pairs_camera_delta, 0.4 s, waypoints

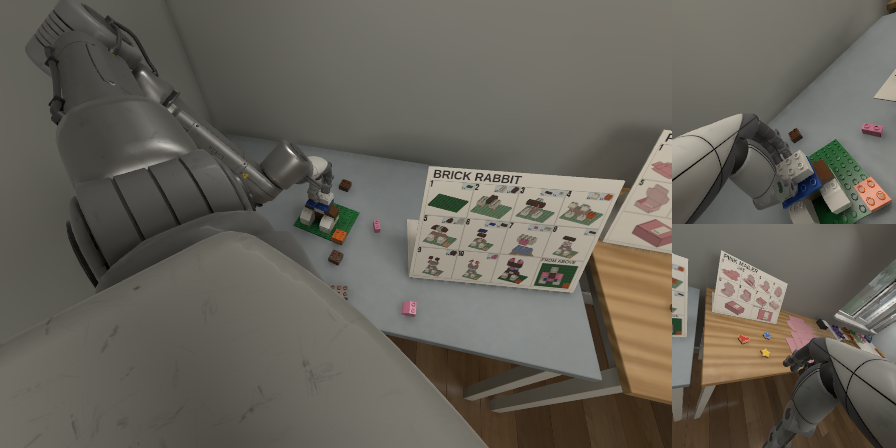R 658 297 291, 0 57 82, 83 -46 32, 104, tips 9 -10 133, 25 112 135, 7 113 135, -11 113 131. L -43 -85 854, 0 56 83, -40 76 -51, 25, tips 15 -28 134, 26 -69 135, 8 -70 134, -11 -46 60. Base. Head 55 55. Camera 765, 0 -57 -82

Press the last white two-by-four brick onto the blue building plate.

R: position x=+0 y=+0 z=+0 rotation rx=+0.1 ry=+0.0 rz=+0.0 | L: position x=+1 y=+2 z=-1 grip=-15 thumb thumb_x=+5 thumb_y=-44 thumb_z=-20 index index_x=-4 index_y=+21 index_z=-8 middle middle_x=-2 middle_y=+21 middle_z=-9 ring ring_x=+0 ring_y=+0 ring_z=+0 | base forward=+0 left=+0 turn_left=+0.0
